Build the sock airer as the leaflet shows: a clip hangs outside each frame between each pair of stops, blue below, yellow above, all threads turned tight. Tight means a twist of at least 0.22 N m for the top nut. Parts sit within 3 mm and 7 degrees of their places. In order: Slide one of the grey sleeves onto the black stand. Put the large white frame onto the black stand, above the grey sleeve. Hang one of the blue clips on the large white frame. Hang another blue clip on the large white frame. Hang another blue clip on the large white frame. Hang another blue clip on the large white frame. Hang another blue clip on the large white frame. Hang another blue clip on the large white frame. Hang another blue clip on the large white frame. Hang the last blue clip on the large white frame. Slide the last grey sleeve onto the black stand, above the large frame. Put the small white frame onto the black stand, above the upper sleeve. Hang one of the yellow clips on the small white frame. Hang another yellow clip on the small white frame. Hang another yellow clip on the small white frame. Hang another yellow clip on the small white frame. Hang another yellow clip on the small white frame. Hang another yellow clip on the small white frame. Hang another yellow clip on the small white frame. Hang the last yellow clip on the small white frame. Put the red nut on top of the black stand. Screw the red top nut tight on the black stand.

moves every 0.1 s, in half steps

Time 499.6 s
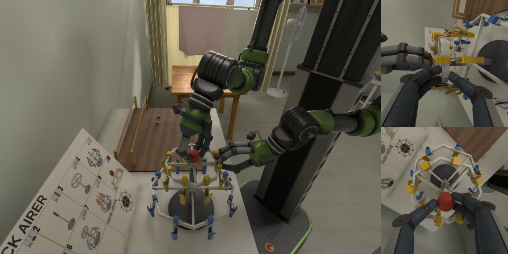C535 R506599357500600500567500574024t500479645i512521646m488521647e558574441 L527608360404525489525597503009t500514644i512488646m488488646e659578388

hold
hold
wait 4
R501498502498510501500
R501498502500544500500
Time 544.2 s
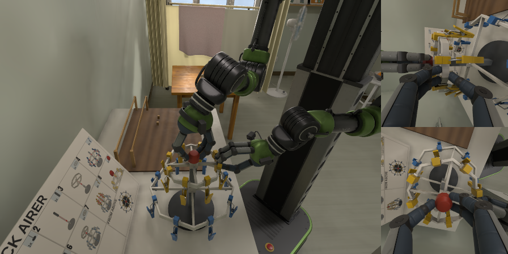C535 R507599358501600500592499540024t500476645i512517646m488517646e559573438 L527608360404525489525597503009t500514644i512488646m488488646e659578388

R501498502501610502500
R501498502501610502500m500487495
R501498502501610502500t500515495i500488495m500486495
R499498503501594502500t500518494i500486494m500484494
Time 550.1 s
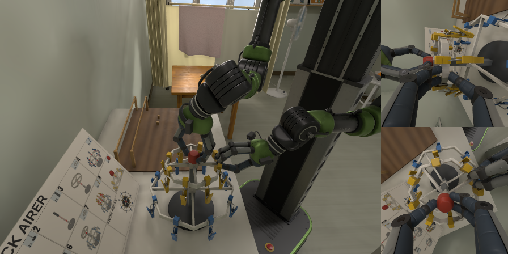C535 R506599358500600499591499460023t500479644i512517646m488520646e556568427 L527608360404525489525597503009t500514644i512488646m488488646e659578388

hold
hold
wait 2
R501498502500500500500
hold
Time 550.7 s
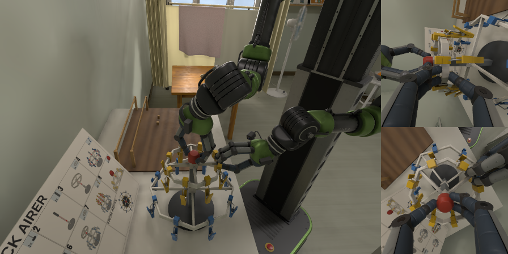C535 R506599358500600499587500450023t500479644i512517646m488520646e555567426 L527608360404525489525597503009t500514644i512488646m488488646e659578388

hold
hold
R501498502500500500500
hold
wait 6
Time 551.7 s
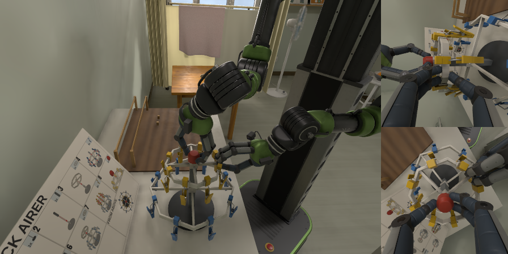C535 R506599358500600499587499450023t500479644i512517646m488520646e555567426 L527608360404525489525597503009t500514644i512488646m488488646e659578388

Rt500519492i500484494
Rt500509497i500492498m500491497
R498498501t500499500i500500501m500500501
R497498499t500499500i500502500m500502500
Rt500498500i500503500m500503500
Rt500497500i500503499m500503499
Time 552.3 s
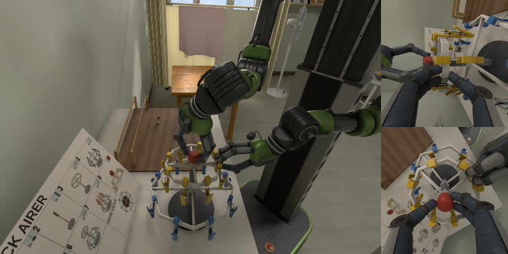C535 R506599358500600499587499450028t500476645i512521647m488522647e555567425 L527608360404525489525597503009t500514644i512488646m488488646e659578388

Rt500497500
Rt500499500i500501499m500502500
R503498503500498500500 Lm500517492
Rt500501500
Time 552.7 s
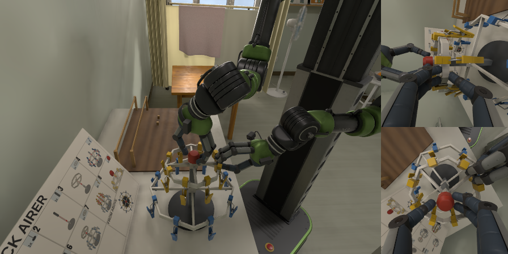C535 R506599358500600500587500450032t500474645i512523646m488525646e555567425 L527608360404525489525597503009t500514644i512488646m488488646e659578388

hold
R500498500500476500500t500499500i500503500m500501500
R501498497500440500500
R501500497500408500500t500498501i500503501
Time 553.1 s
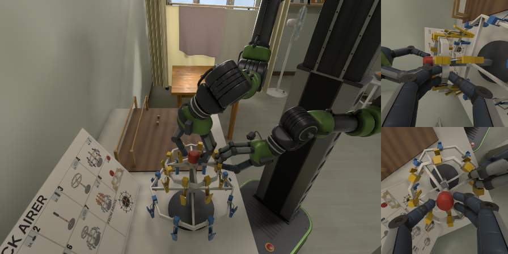C535 R506599357501600500593499462034t500474645i512524646m488525646e556567427 L527608360404525489525597503009t500514644i512488646m488488646e659578388

R502500499500392500500
R501498502498388501500m500501500
R501498502498388501500
R501498502498388501500
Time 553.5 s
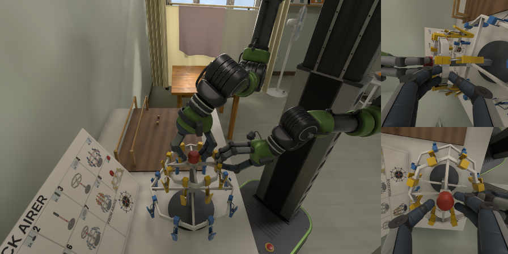C535 R506599357501600501594499535036t500473646i512526647m488526646e558572435 L527608360404525489525597502009t500514644i512488646m488488646e659578388

R501498502498388501500
R501498502496412502500
R499498503496448502500
hold
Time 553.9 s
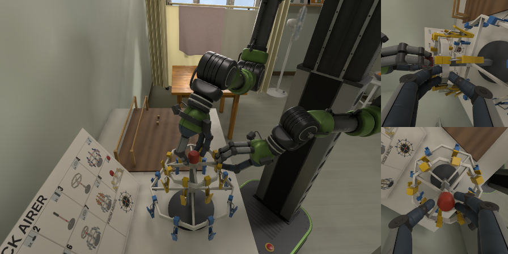C535 R506599357500600500568500573036t500473646i512526647m488526646e558574440 L527608360404525489525597503009t500514644i512488646m488488646e659578388

hold
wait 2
Rt500504500i500495500m500496500
Rt500505500i500494500
Rt500505500i500494500m500496500
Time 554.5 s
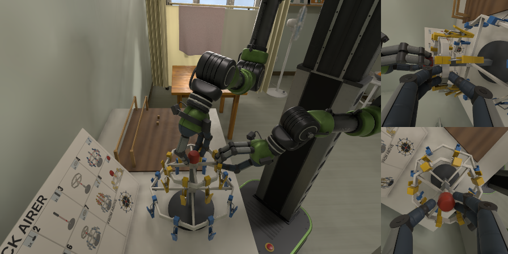C535 R506599357500600499567500575031t500476646i512523647m488525646e558574441 L527608360404525489525597503009t500514644i512488646m488488646e659578388

Rt500505500i500494500m500501500
Rt500505500i500500499
Rt500505500i500500499
Rt500508497i500491497m500493498
Rt500515493i500483495m500486496
Rt500518491i500480493m500483495
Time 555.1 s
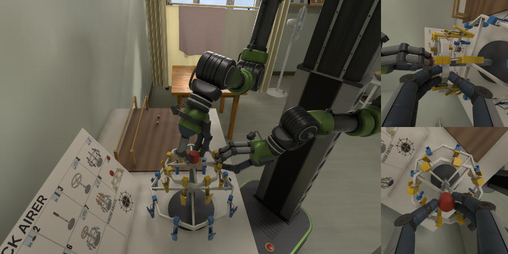C535 R506599357500600500567500574023t500481645i512520647m488523646e558574441 L527608360404525489525597503009t500514644i512488646m488488646e659578388

Rt500514494i500484495m500487497
R503498501500506500500i500485495
R503498501500538500500
R503498501500574500500
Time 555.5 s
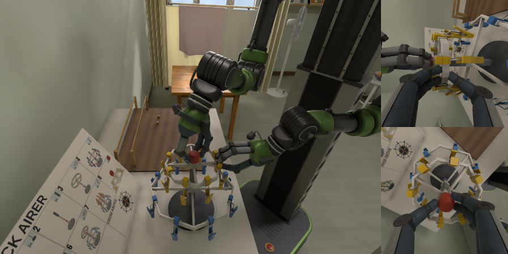C535 R506599357500600500575500566023t500481645i512520646m488523646e558574440 L527608360404525489525597502009t500514644i512488646m488488646e659578388

R503498501500602500500
R504498500500612500500t500517493i500485495m500487496
R504498498501614502500t500519492i500483494m500485495
R504498498501616502500t500521490i500481493m500484494
